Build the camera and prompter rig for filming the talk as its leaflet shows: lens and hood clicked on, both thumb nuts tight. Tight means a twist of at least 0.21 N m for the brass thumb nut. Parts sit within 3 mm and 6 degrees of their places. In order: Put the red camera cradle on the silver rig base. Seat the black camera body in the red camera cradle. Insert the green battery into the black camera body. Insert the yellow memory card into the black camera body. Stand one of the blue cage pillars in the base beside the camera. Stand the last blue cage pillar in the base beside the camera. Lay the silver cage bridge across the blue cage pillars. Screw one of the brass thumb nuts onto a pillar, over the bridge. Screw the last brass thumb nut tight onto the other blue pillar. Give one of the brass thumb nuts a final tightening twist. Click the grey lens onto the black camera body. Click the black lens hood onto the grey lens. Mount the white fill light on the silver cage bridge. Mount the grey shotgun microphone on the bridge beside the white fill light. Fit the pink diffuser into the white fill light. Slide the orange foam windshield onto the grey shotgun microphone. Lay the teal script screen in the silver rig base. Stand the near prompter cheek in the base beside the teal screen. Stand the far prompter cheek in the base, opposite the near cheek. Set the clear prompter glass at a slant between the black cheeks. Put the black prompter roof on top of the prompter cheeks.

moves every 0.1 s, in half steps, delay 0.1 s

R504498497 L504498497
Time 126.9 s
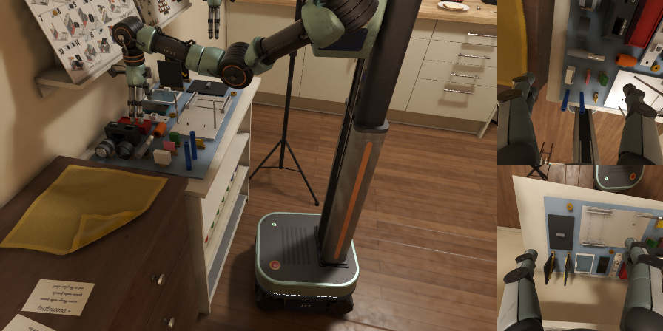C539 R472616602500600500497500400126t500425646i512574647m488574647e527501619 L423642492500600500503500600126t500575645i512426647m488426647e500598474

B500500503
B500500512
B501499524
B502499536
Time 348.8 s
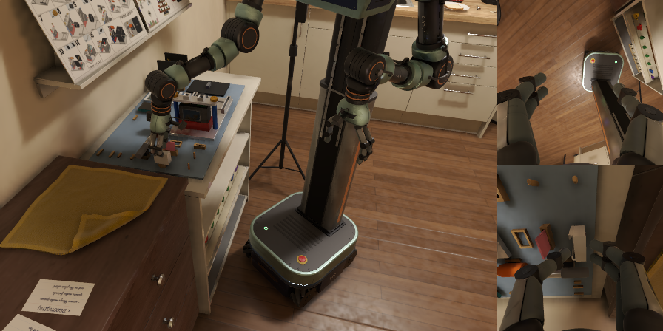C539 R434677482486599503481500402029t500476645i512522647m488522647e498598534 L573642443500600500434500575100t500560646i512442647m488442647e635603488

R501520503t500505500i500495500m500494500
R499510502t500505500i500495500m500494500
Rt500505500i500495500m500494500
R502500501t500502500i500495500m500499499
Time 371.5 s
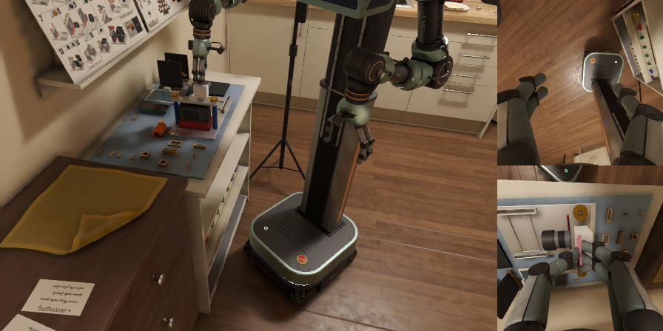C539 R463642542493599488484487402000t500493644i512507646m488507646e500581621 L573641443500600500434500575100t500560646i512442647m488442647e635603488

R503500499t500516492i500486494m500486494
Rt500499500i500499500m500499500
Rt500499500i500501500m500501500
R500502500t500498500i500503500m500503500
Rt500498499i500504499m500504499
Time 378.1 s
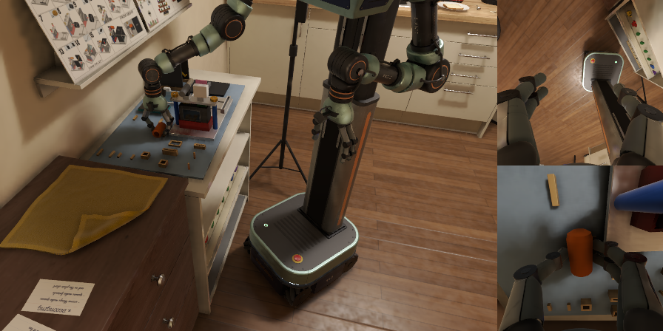C539 R421688531500600500598500482032t500476645i512524647m488525646e487597561 L563642444500600500443500582100t500560646i512442647m488442647e630603482

R502482501t500504499i500496499
Rt500503500i500498500m500498500
Rt500502500i500499500
Rt500501500m500499500
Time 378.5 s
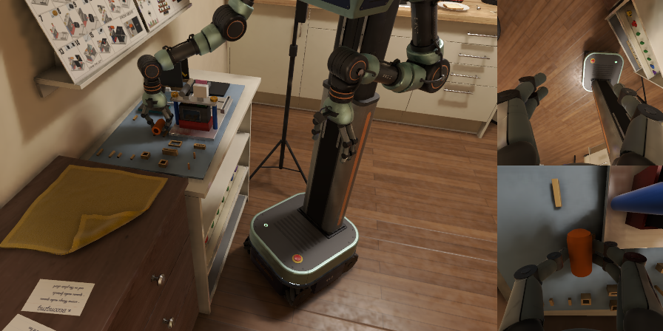C539 R421685531500600500598500482029t500477645i512523646m488523646e488598563 L563642444500600500443500582100t500560646i512442647m488442647e630603482

Ri500499500
R502494501t500499500i500501500m500501500
R502478501
R502456501t500501500i500499500m500499500
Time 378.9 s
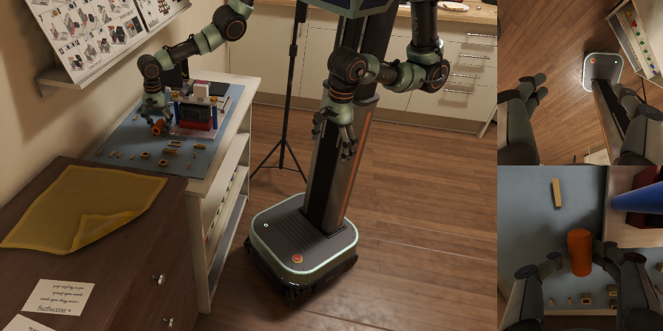C539 R421684531500600500598500482031t500476645i512524646m488524646e489598563 L563642444500600500443500582100t500560646i512442647m488442647e630603482

R502430501t500501500i500499500m500499500
R503408506498502499500
R507396516
R511396525498500499500
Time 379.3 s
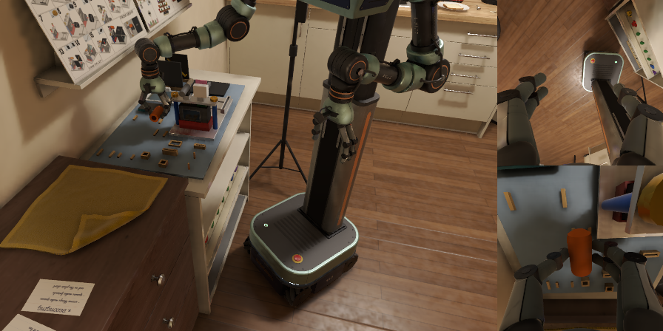C539 R421666532500600499598500482031t500476645i512524646m488524646e492600571 L563642444500600500443500582100t500560646i512442647m488442647e630603482

R515400538497500501500
R521408556498502499500
R531426575498502499500
R539444586
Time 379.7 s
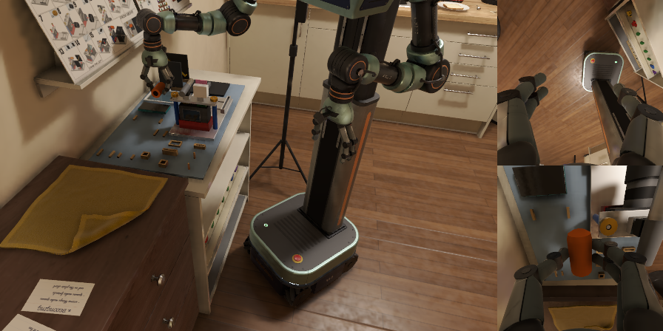C539 R425648541499600498598501481031t500476645i512523646m488524646e492600582 L563642444500600500443500582100t500560646i512442647m488442647e630603482

R545464592498500499500
R551480593
R562496590497502498500
R571510577
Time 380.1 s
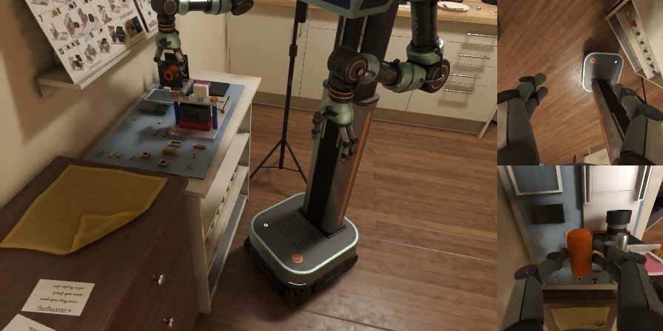C539 R435642561498600497598501481031t500476645i512523646m488524646e495590611 L563641444500600500443500582100t500560646i512442647m488442647e630603482

R577526550
R578534521
R559528501
R538520494
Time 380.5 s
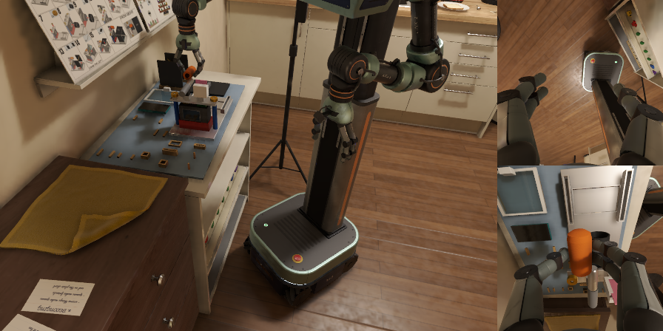C539 R450648570499600496598500480031t500476645i512523646m488524646e499572631 L563641444500600500443500582100t500560646i512442647m488442647e630603482

R517510494
hold
hold
hold
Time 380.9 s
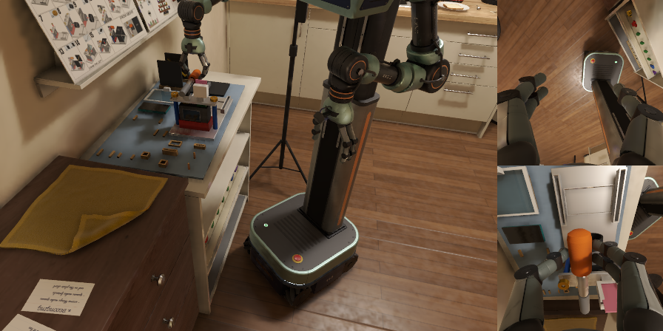C539 R453650569499600496598500480031t500476645i512523646m488524646e502574631 L563641444500600500443500582100t500560646i512442647m488442647e630603482

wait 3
R503498499
R504498497
hold
hold
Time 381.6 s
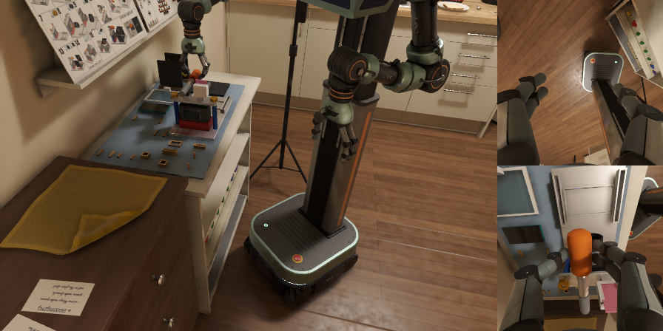C539 R454650569499600496598500480031t500476645i512523646m488524646e502574631 L563641444500600500443500582100t500560646i512442647m488442647e630603482

hold
R499498493497500501500
R499496486
R500496484
R501498487500498500500
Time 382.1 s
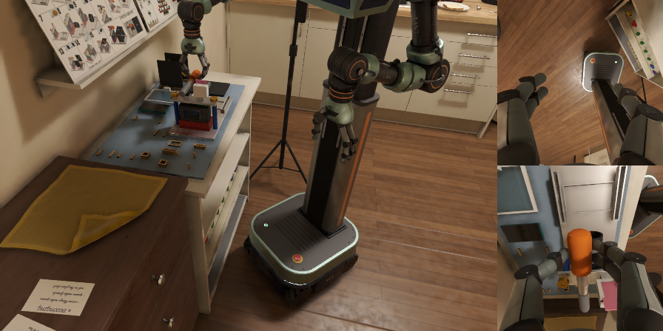C539 R453650567499600495598500480031t500476645i512523646m488524646e503576630 L563641444500600500443500582100t500560646i512442647m488442647e630603482

R502498492
R501498494
hold
hold
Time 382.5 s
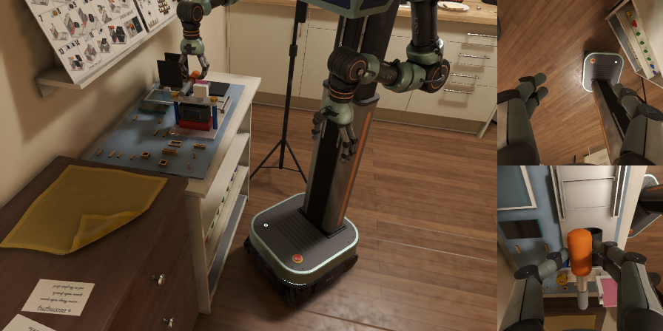C539 R453650565499600495598500481031t500476645i512523646m488524646e504579628 L563641444500600500443500582100t500560646i512442647m488442647e630603482

hold
Rt500504499i500498500m500498500
Rt500507498i500495499m500495499
Rt500509497i500494498m500493498
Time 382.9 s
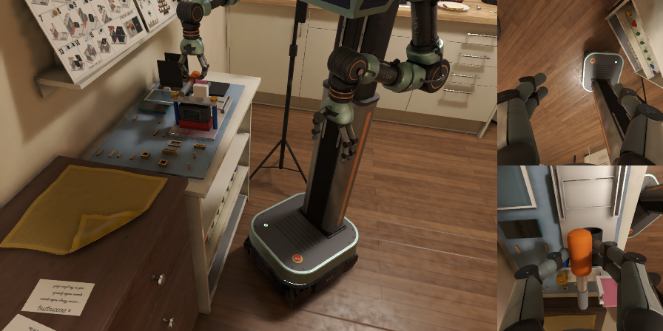C539 R453650565499600495598500481030t500477645i512523646m488524646e504579628 L563641444500600500443500582100t500560646i512442647m488442647e630603482

Ri500494498
Ri500493499
hold
R501498498
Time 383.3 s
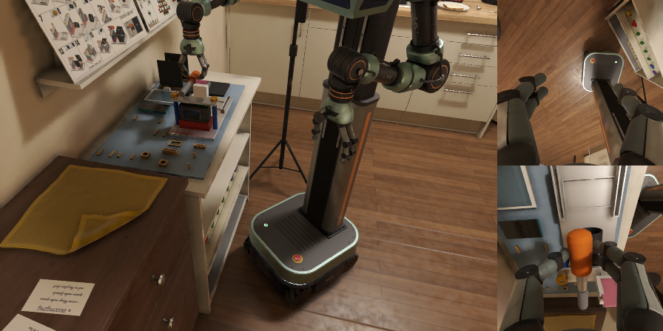C539 R453650565499600495598500481028t500477645i512523646m488523646e504579628 L563641444500600500443500582100t500560646i512442647m488442647e630603482

R500498496
R499498493
R501498489
R501498489
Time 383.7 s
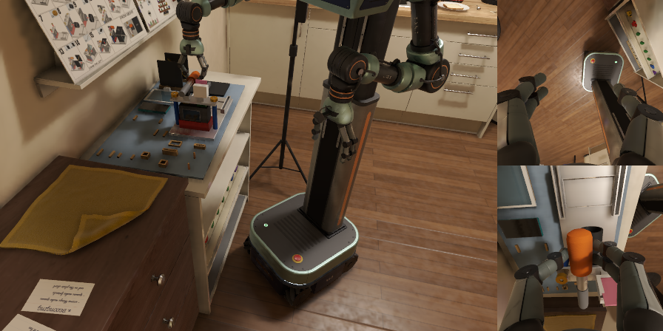C539 R453650564499600495598500481029t500477645i512523647m488523646e504581627 L563641444500600500443500582100t500560646i512442647m488442647e630603482

hold
hold
hold
hold
R499498493504500500500
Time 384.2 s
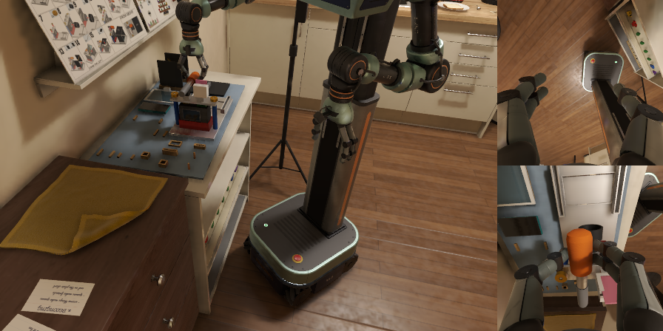C539 R453650563499600495598500481029t500477645i512523647m488523646e505583625 L563641444500600500443500582100t500560646i512442647m488442647e630603482

R499498486507500499500
R498496476
R498498471503500499500
R497498469
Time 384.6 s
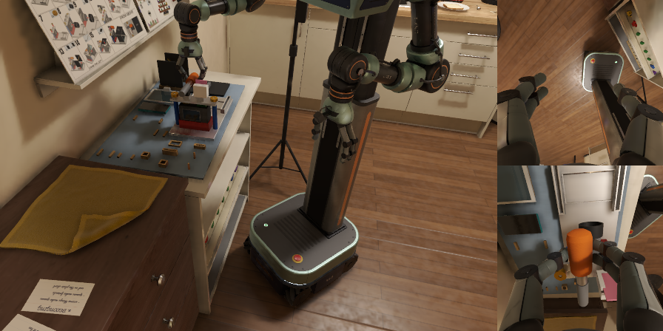C539 R452650559500600498598500481029t500477645i512523647m488523646e506589620 L563641444500600500443500582100t500560646i512442647m488442647e630603482

R496498470
R498498476
R499498481
hold
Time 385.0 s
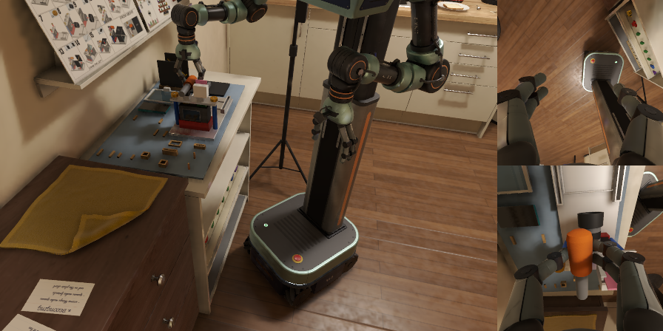C539 R451650554500600499598500481029t500477645i512523647m488523646e508596610 L563642444500600500443500582100t500560646i512442647m488442647e630603482

hold
hold
Rt500504499i500496499m500497500
R500496500t500499500i500499500m500499500
Rt500499500i500502500m500501500
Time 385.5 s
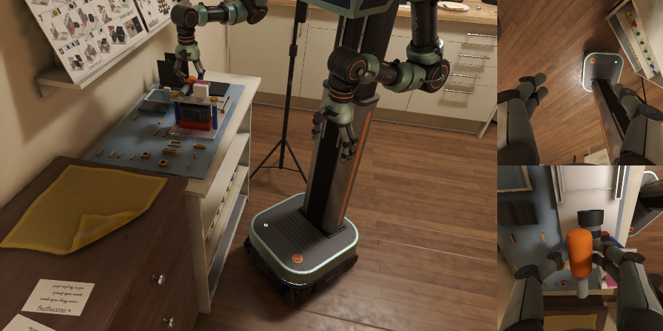C539 R451650553500600499598500481030t500476645i512523647m488523646e508597609 L563642444500600500443500582100t500560646i512442647m488442647e630603482

Rt500498500i500503500m500503500
R503498499t500497500i500504500m500504500
R503494499t500495500i500506500m500505500
R503480499i500504500
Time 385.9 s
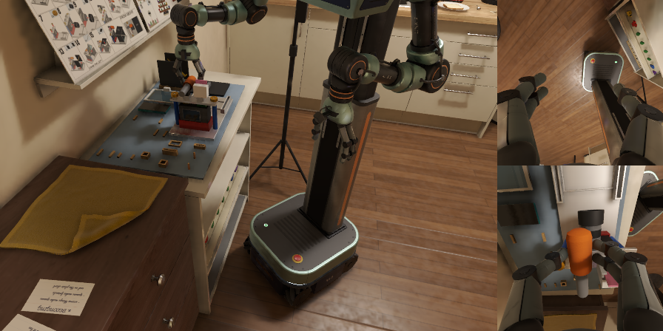C539 R451649553500600499598500481036t500473645i512526647m488526647e508597609 L563642444500600500443500582100t500560646i512442647m488442647e630603482

R501462503t500497500i500503500m500503500
R493448508t500490500i500510499m500510500
R482444515500504500500t500487500i500513499m500513500
R460458535500520500500t500488500
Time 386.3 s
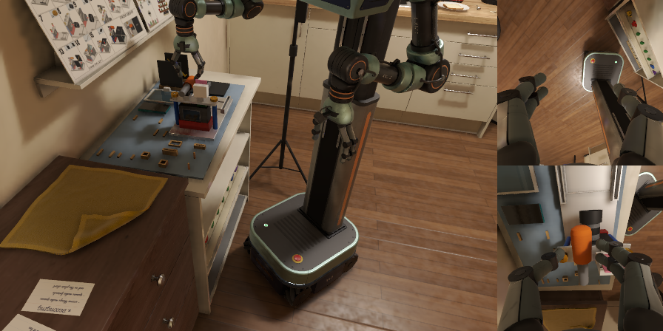C539 R450641554500600499598500481051t500465645i512534647m488533647e504593612 L563642444500600500443500582100t500560646i512442647m488442647e630603482

R442478554500538500500m500507500
R439510567498554499500i500503500
R450542568498566499500
R470566561498574499500
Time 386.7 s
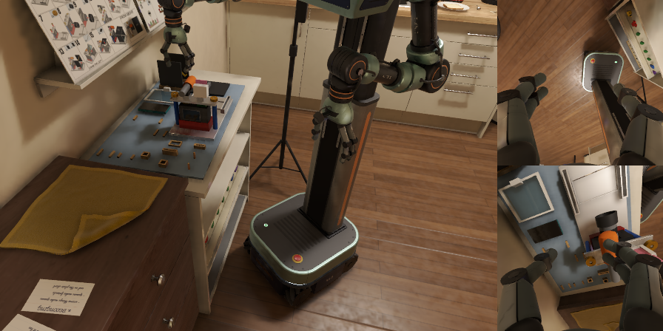C539 R438640566500600498587499451069t500456645i512542646m488542647e494580622 L563642444500600500443500582100t500560646i512442647m488442647e630603482

R486582549500578500500
R494592536500580500500
R495600525500584500500
R488600509500580500500
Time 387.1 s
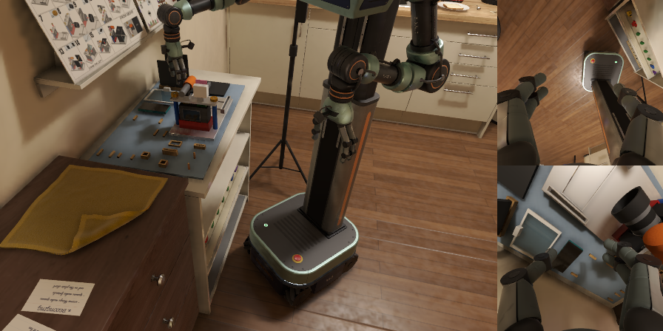C539 R434658575500600498545498411069t500456645i512542646m488543647e498583621 L563641444500600500443500582100t500560646i512442647m488442647e630603482

R481598494500574500500
R473586478500564500500
R469572469500552500500
R475550472499534502500
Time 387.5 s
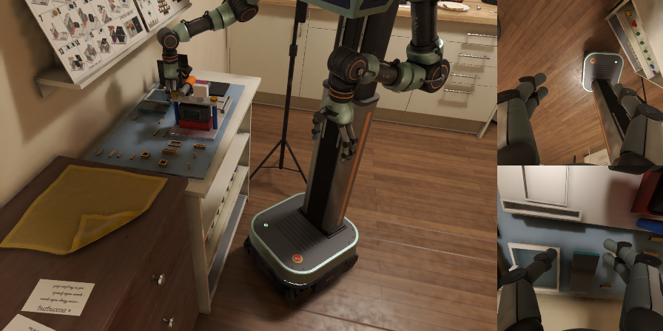C539 R429679574500600497495497400069t500456645i512542646m488543647e499595607 L563641444500600500443500582100t500560646i512442647m488442647e630603482

R484530480501520503500
R493510492
hold
R502496501500500500500
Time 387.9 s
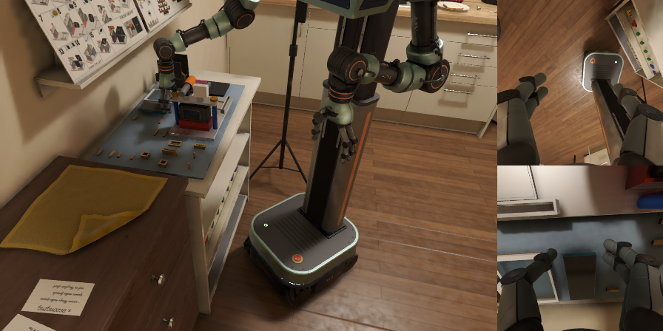C539 R425685570500600497482497402069t500456645i512542646m488543647e496598596 L563642444500600500443500582100t500560646i512442647m488442647e630603482

hold
hold
hold
R503498499
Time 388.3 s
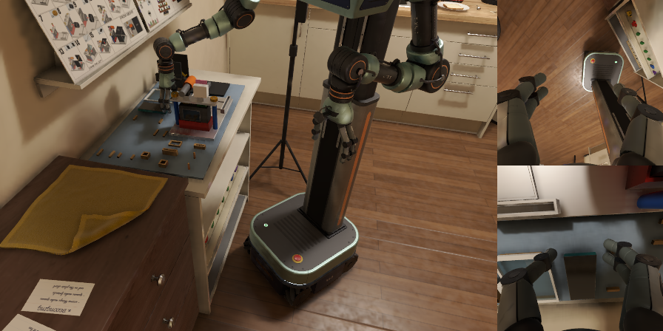C539 R425684570500600497481497402069t500456645i512542646m488543647e496598596 L563642444500600500443500582100t500560646i512442647m488442647e630603482

hold
hold
hold
R502498501
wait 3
R486502504
R470506508
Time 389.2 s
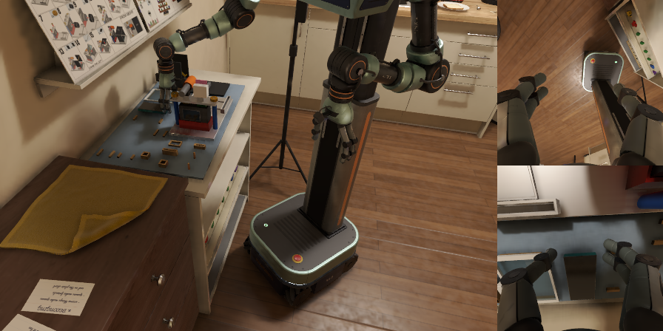C539 R425685570500600497482497402069t500456645i512542646m488543647e495598595 L563642444500600500443500582100t500560646i512442647m488442647e630603482

R457512510
R451514509502500501500t500504500i500496500m500496500
R458512509t500505500i500495500m500495500
R474508506t500505500i500495500m500495500
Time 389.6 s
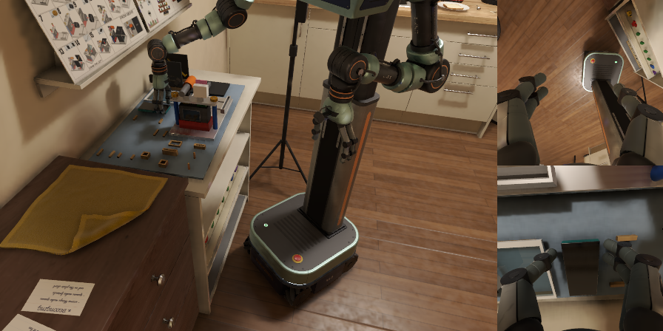C539 R417687572500600497482497402068t500457645i512542646m488542647e488595589 L563641444500600500443500582100t500560646i512442647m488442647e630603482

R491504504t500505500i500495500m500495500
Rt500505500i500495500m500495500
Rt500505500i500495500m500495500
Ri500498500m500497500
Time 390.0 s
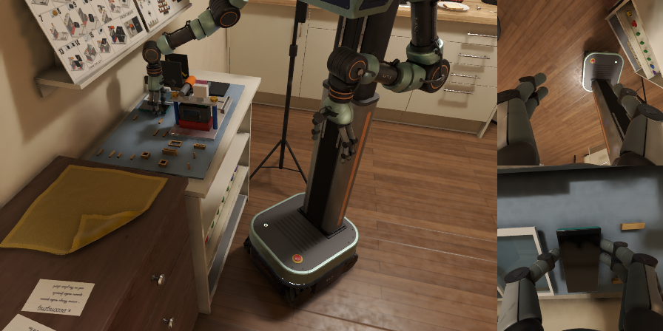C539 R413689573500600498482498402057t500463646i512536646m488536647e483593585 L563642444500600500443500582100t500560646i512442647m488442647e630603482

R500498500t500512498i500492499m500491499
Rt500520495i500485497m500485497
Rt500523494i500483497m500483496
R504496497499500502500t500523494i500482497m500481496
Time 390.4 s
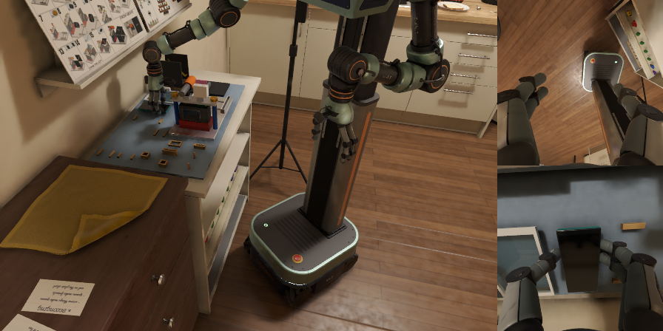C539 R413689573499600498482498402054t500464645i512535646m488535647e483593585 L563642444500600500443500582100t500560646i512442647m488442647e630603482

R514490496502500505500t500523494
R527484497503500511500
R544486495502500517500i500482496
R555490492503500520500
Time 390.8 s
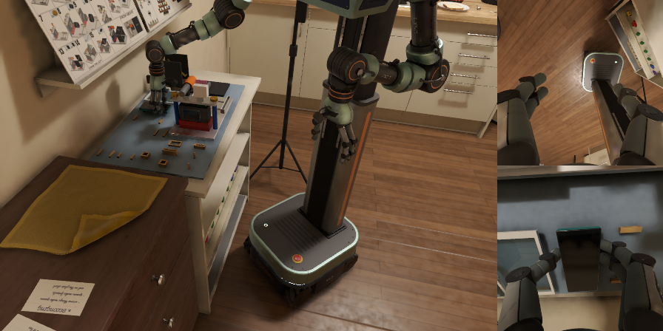C539 R416687572494600499482498402053t500465645i512535646m488535647e493597593 L563642444500600500443500582100t500560646i512442647m488442647e630603482

R551492492504500518500
R534494492502500513500
R519496495501500507500
R506498497
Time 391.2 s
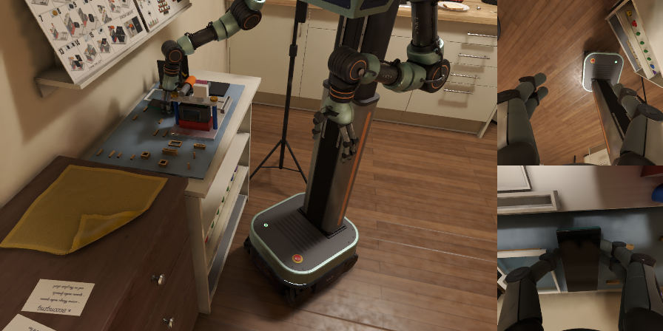C539 R425686571482598501482498402053t500465645i512535646m488535647e504600600 L563641444500600500443500582100t500560646i512442647m488442647e630603482

hold
hold
R507484513
R510470526499500497500
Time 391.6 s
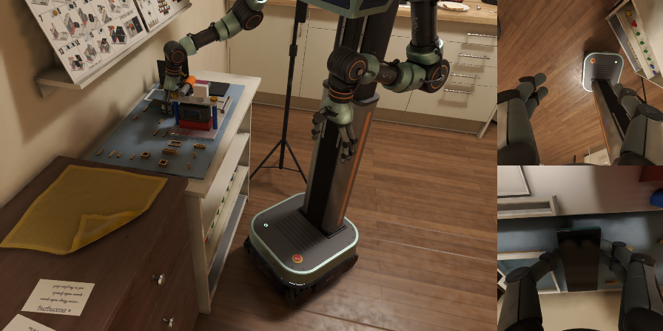C539 R425686570482598501482498402053t500465645i512535646m488535647e504600600 L563642444500600500443500582100t500560646i512442647m488442647e630603482

R522456542498500495500
R538448551498500492500
R561448550497500489500
R580458541497500489500
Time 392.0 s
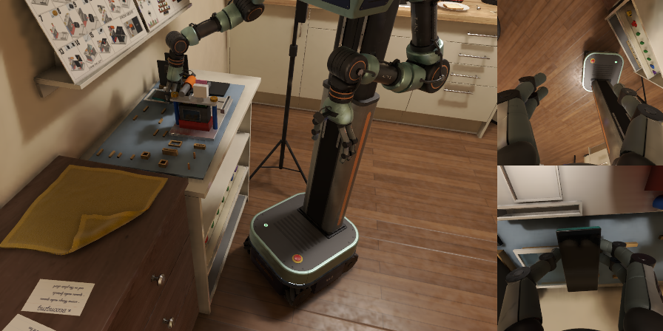C539 R431677580486599500482498402053t500465645i512535646m488535647e506590617 L563642444500600500443500582100t500560646i512442647m488442647e630603482

R596472529498502487500
R599486516498502487500
R602498507497500489500
R597512499499500490500
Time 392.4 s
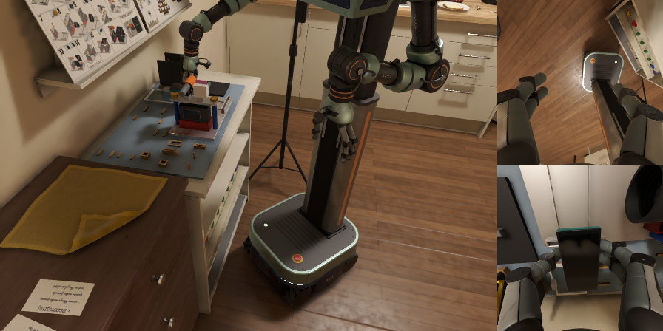C539 R451672586495600499481498402053t500465645i512535646m488535647e512579632 L563641444500600500443500582100t500560646i512442647m488442647e630603482

R586528493
R570538486
R547536485
R525526489
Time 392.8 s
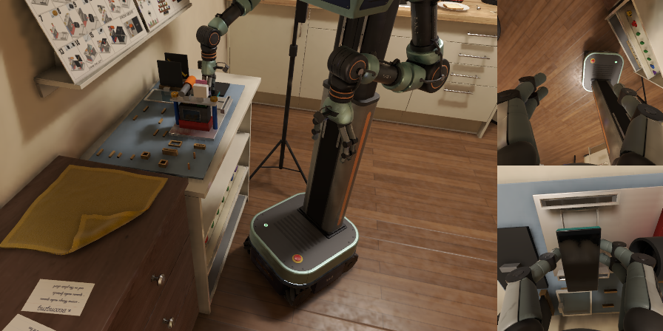C539 R467678584498600498481498402053t500465645i512535646m488535647e520581631 L563641444500600500443500582100t500560646i512442647m488442647e630603482

R508512493
hold
hold
hold
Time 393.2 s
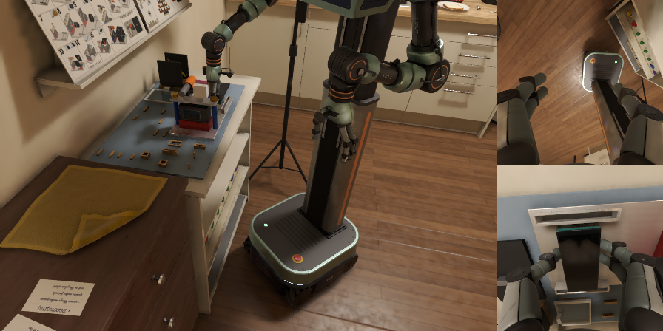C539 R470682583499600498481498402053t500465645i512535646m488535647e525585628 L563641444500600500443500582100t500560646i512442647m488442647e630603482

hold
R500504500
R499512502499500502500
R499514502
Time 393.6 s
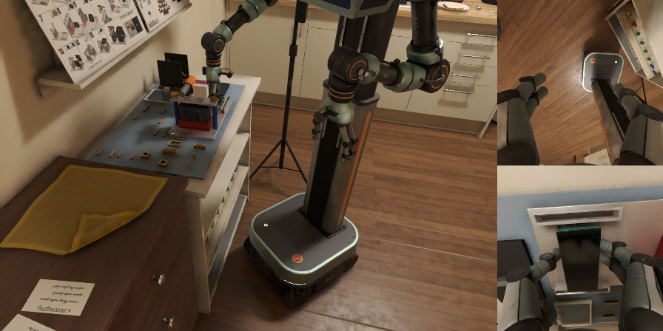C539 R470683583499600498481498402053t500465645i512535646m488535647e525586628 L563641444500600500443500582100t500560646i512442647m488442647e630603482

R500514500
R500512500
R501510498
R501506498
